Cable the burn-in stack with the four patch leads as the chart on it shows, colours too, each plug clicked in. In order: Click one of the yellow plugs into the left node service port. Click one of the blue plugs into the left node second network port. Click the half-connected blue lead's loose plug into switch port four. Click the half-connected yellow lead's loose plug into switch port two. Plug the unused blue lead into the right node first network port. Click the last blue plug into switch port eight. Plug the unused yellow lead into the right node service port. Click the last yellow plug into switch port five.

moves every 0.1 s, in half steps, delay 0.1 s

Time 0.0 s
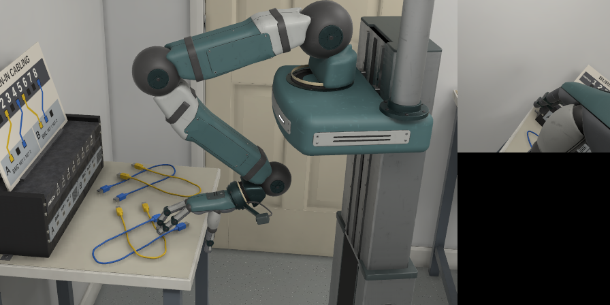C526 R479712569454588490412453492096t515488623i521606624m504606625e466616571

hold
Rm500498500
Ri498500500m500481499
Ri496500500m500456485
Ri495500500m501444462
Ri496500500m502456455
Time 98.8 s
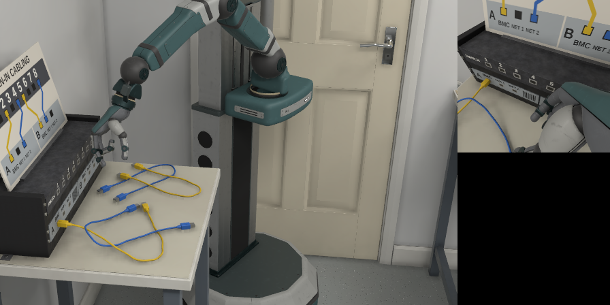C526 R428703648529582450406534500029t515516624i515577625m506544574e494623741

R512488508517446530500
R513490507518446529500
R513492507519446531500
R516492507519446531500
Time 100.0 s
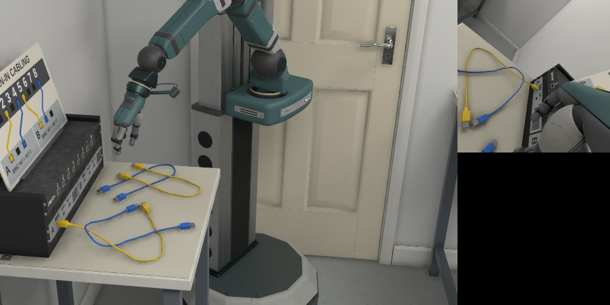C526 R435698657484598507458499409029t515516624i515577625m506544574e502614747

hold
R500500500500500500500
hold
hold
B503500497
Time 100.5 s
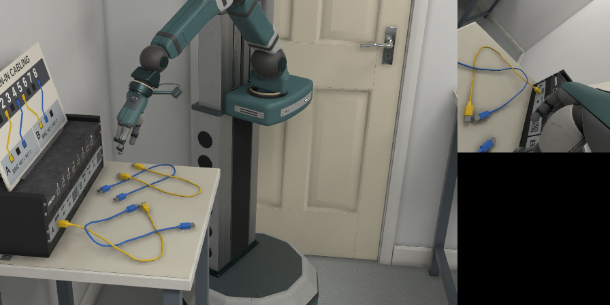C526 R435698657480598508463500407029t515516624i515577625m506544574e503614747

B509500493
B516500487
B522500482
B528499477
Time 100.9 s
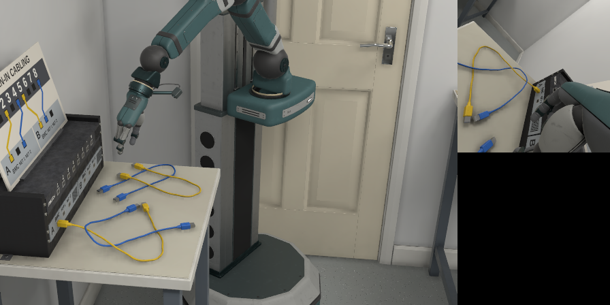C526 R435698657481598508461500408029t515516624i515577625m506544574e505614745

R498500501 B533499473
B539499470
B545499466
B550498460
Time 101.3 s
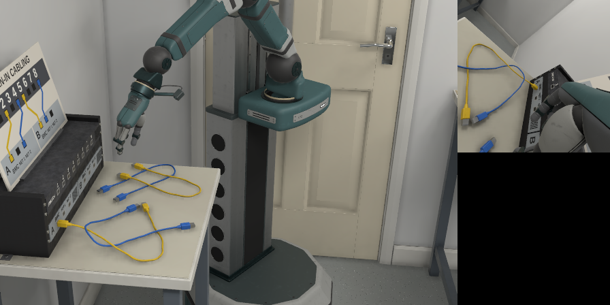C526 R436698656481598509455500411029t515516624i515577625m506544574e512614738

B554498456
B558497454
R500500500 B561497452
B565497449
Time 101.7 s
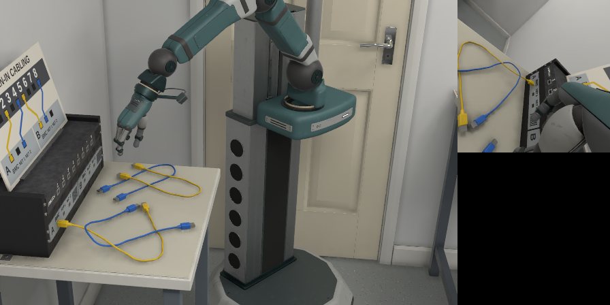C526 R437698654483598512444500417029t515517624i515577625m506544574e523614726

B568497447
B570496445
R498500501 B571496443
B572496444
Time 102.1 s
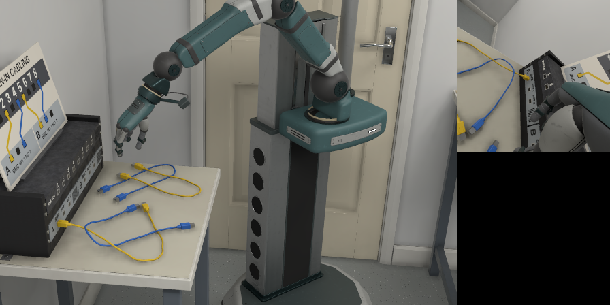C526 R438698652485598515430500429029t515516624i515577625m506544574e535614708

B573496444
B572496444
B572496443
B570496445
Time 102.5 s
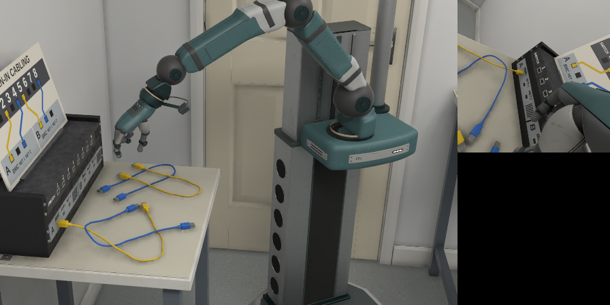C526 R438698649488598517418500442029t515516624i515577625m506544574e544614687

B569496446
B566496449
B563497452
B559497455
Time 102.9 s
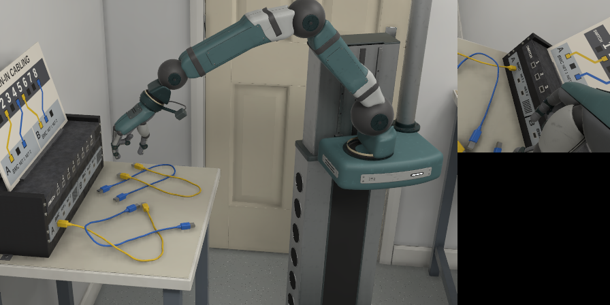C526 R438698646491598519410500457029t515516624i515577625m506544574e549614666

B556497456
R500500500 B551497459
B546498465
B541498469
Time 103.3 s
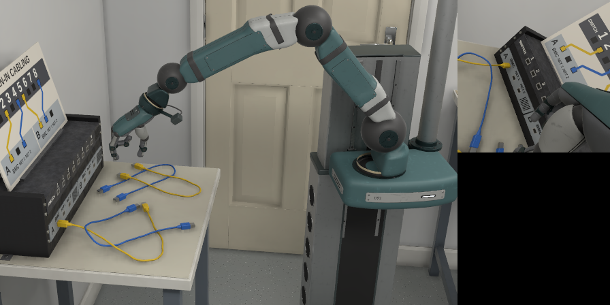C526 R438698643493598520405500470029t515516624i515577625m506544574e550614648

R500500500 B537498472
B530498478
B524499484
R500500500 B518499489
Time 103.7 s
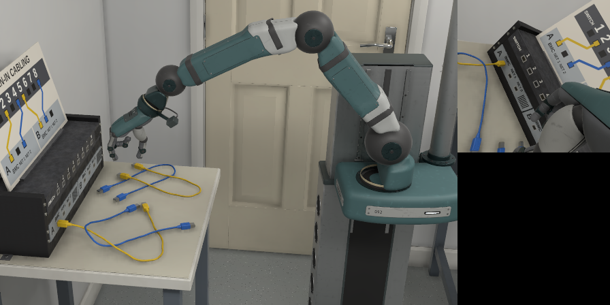C526 R437698642495598521402500479029t515516624i515577625m506544574e550614637

B512499492
B506499497
hold
hold
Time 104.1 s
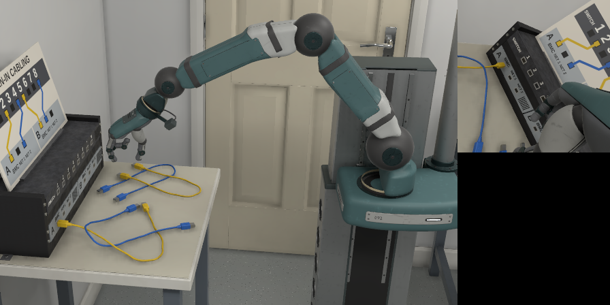C526 R437698640496598521402500481029t515516624i515577625m506544574e549614632

hold
R505514506485520504500t500502500i500498500 B500500500
R507528512472538510500t500512500i500488500
R508532517468544511500
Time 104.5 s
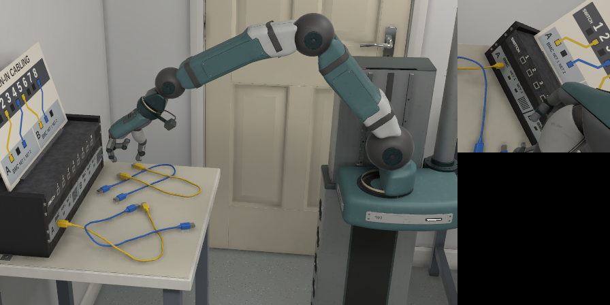C526 R438699640496599517401498487029t515517624i515577625m506544574e550614632

R510532515466544512500t500506499i501495499
R511532517466544512500t500502500i500497500
R511532517466544512500t500504499i501495499
R513536516464544513500t501512497i502486497m500500497
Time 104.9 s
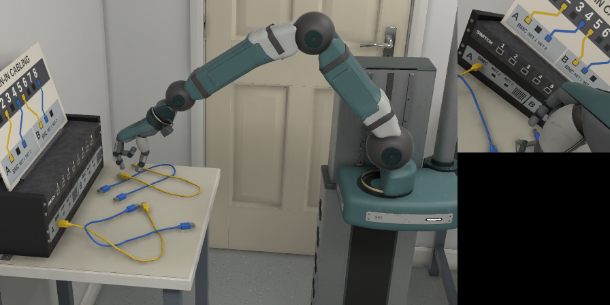C526 R439706642489599494403491522015t515526624i515568625m506544574e550613634

R513536516464542513500t500502500i500498500m500499500
R513536516464542513500t501508498i501493498m500500498
R514538514464540513500t500498501i499503501m500500501
R513548513467536514500t500496501i499505501m500500501
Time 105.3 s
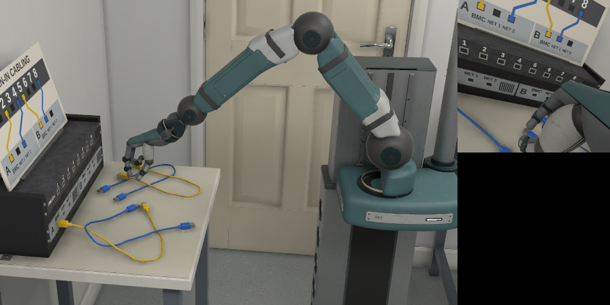C526 R441714645474593473416493554005t516532623i516560624m506543573e549614636

R510558512473530511500t499494502
R506560508484518505500
R503554503494506502500
R501534502
